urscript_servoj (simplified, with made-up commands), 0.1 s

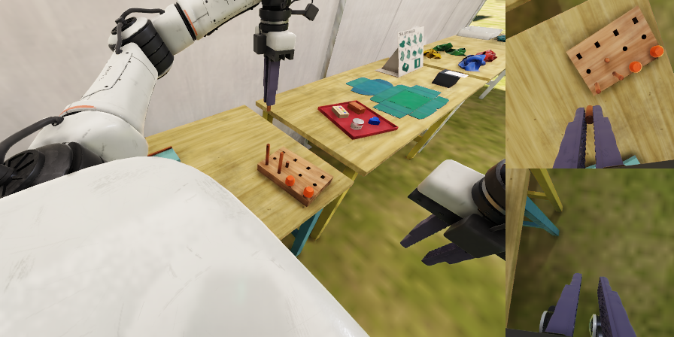R joints 115 17 -100 108 -81 82 93, 415 -21 213, 21 -1 -98, -7 -100 0, 23. L joints 108 62 -87 78 -86 110 -1, 482 439 284, 1 0 -100, -31 -95 -1, 10. Torso joints 358. Base. Head 52 46. Camera 121 63 528, 43 54 -72, 78 -62 0
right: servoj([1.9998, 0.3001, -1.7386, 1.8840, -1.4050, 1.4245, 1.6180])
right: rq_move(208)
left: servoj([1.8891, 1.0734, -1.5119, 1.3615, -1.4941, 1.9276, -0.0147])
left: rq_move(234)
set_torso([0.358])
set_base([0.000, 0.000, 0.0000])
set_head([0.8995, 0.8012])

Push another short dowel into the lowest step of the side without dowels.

right: servoj([2.0004, 0.3012, -1.7388, 1.8862, -1.4063, 1.4238, 1.6190])
left: servoj([1.8895, 1.0734, -1.5115, 1.3628, -1.4941, 1.9276, -0.0136])
left: rq_move(254)
set_base([-0.057, -0.001, 0.0294])
set_head([0.8972, 0.8010])
